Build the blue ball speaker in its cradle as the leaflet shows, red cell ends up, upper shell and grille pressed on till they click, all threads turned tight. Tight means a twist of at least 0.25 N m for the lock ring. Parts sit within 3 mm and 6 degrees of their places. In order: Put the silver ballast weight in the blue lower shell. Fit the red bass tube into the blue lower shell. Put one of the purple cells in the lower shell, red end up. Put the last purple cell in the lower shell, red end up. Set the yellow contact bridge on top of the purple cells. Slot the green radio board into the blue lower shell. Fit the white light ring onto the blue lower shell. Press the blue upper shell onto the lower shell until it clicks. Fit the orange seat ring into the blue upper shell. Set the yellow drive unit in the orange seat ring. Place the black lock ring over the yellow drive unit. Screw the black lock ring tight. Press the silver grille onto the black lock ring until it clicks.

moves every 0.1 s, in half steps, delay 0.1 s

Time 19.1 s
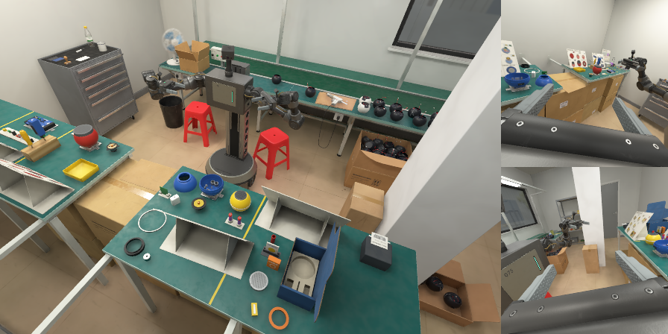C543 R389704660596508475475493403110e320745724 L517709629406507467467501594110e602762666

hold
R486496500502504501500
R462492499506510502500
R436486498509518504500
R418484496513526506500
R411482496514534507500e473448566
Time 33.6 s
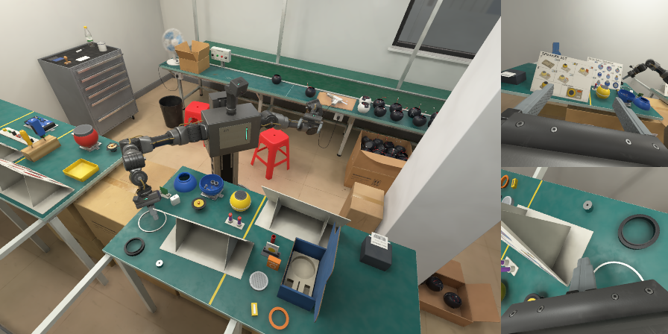C543 R403755432534582455407523472000e349715514 L596709563460507409408501540110e627762651

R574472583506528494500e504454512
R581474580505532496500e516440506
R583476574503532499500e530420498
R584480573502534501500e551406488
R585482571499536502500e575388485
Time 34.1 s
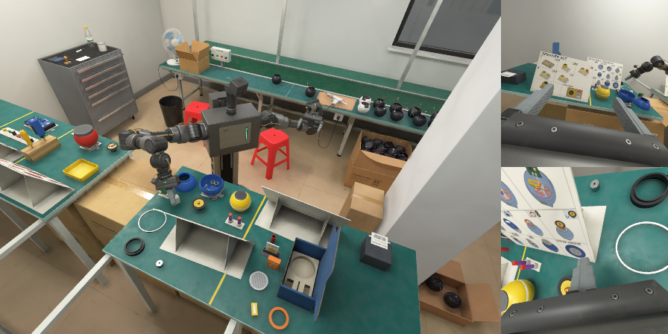C543 R421748452524583450404526497000e354699515 L596709563460507409408501540110e627762651

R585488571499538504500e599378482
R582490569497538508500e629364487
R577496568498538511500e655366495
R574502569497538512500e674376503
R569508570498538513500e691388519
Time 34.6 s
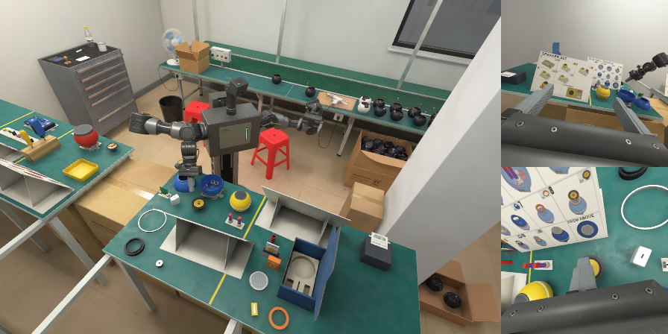C543 R440746469502582443406521527000e386668513 L596709563460507409408501540110e627762651

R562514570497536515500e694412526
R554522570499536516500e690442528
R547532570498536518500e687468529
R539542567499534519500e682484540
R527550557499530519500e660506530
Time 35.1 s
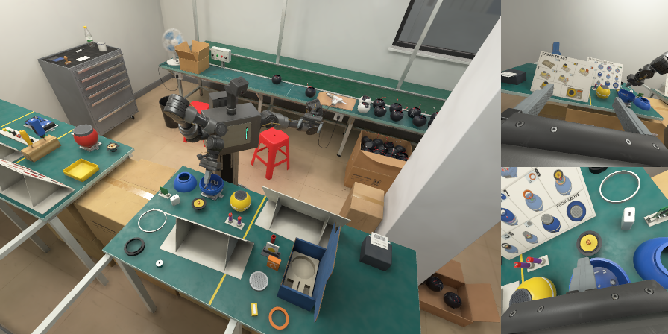C543 R455752487471578445418508556000e433654521 L596709563460507409408501540110e627762651

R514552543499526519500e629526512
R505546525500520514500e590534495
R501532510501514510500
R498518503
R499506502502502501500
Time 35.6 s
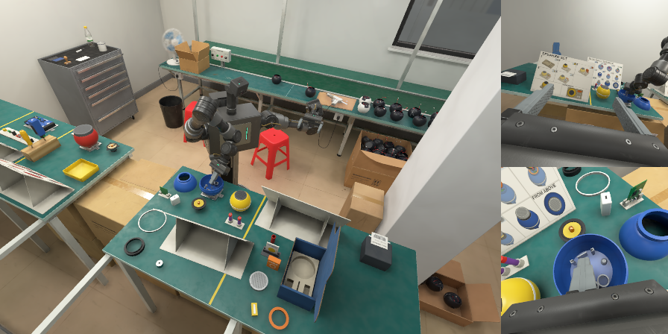C543 R457761493454574450427500568000e454660521 L596709563460507409408501540110e627762651

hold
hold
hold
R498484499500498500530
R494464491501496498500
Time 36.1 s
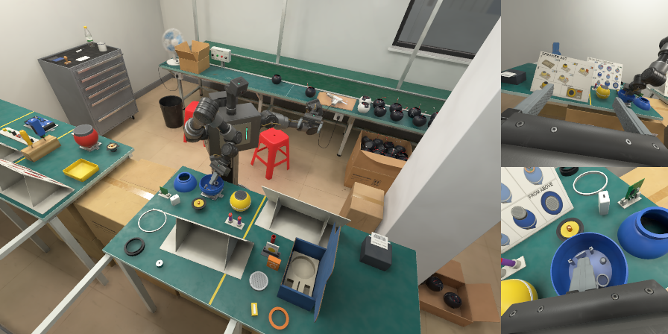C543 R457761494454574451427500568000e453660522 L596709563460507409408501540110e627762651

R476448467501490496500
R454446443500482493500
R433454424499474490500e357478487
R422466419499468490505e338492483
R415478422499466490500
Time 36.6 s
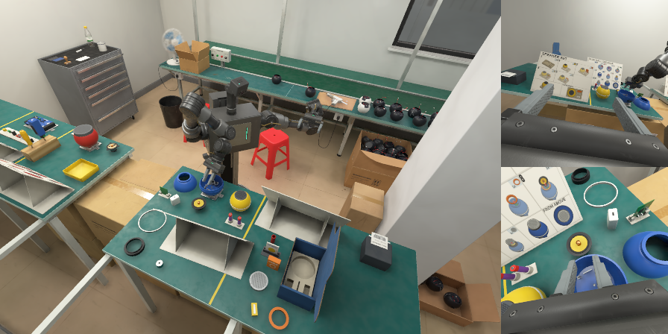C543 R448750482465577446418504558035e425654520 L596709563460507409408501540110e627762651

R412488427500464493504
R409498427499462494500
R409508427499460494504
R411516428501460496500e301620492
R411522428499460497505e309650498
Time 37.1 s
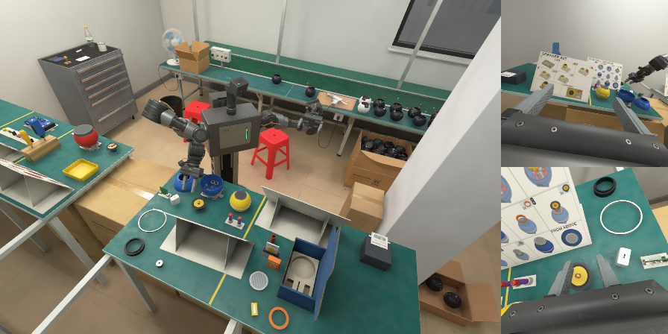C543 R427749464488579439405509530043e378670516 L596709563460507409409501540110e627762651

R416528425499460497500e334668504
R420532422498458499504e366668514
R425536418500460500500e400654517
R432538414497460501500e433624518
R442538406497460501500e464590507
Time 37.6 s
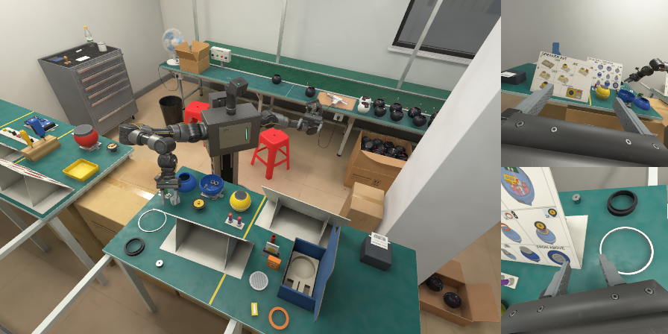C543 R407756445510579440401510496052e348707518 L596709563460507409408502540110e627762651

R454538400496460502500e488560492
R468534392496462502500e508534477
R482532387494464501503e529508460
R500524385493466503500e552486443
R514518382492466504500
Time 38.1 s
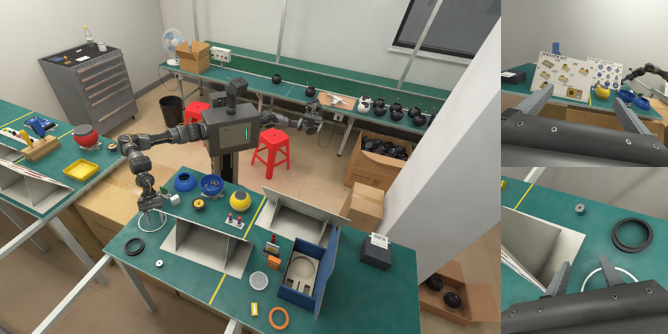C543 R398765420528578444407508465055e351714511 L596709563460507409408502540110e627762651

R528510382491468503500
R539508384491472503500
R545504393491476503500
R547500404491480503500
R541498428492486502500
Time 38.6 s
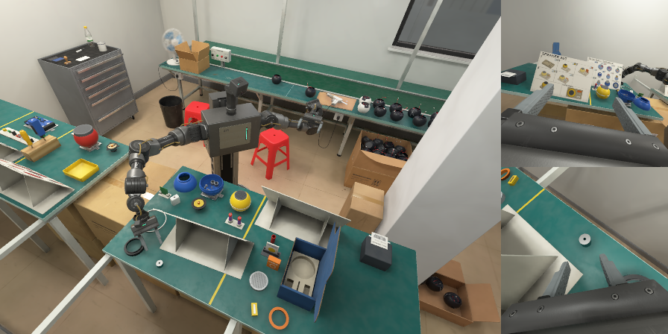C543 R405768394538576448418503443055e376712492 L596709563460507409408501540110e627762651

R531498453
R518498476496498499500
hold
hold
hold
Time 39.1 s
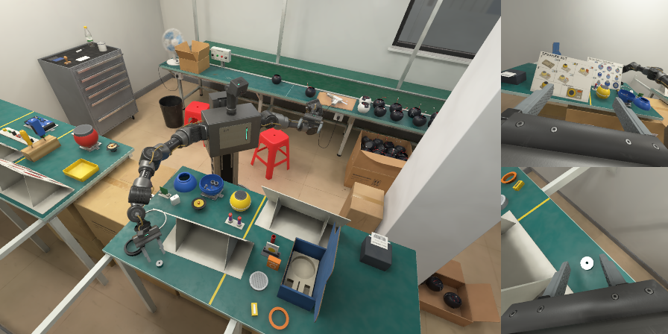C543 R410767385541574447420500439055e384714488 L596709563460507409408501540110e627762651

hold
hold
R502518497500500500497
R503534495500500500492
R506548492
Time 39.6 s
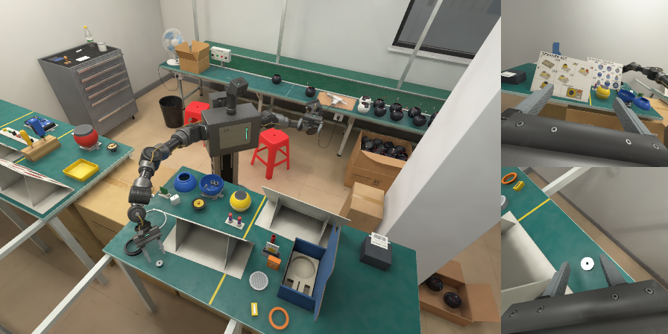C543 R410769385540574447420500440054e385716487 L596709563460507409408501540110e627762651

R508544488500500500495
R507538490
R507528493
R504516498
hold
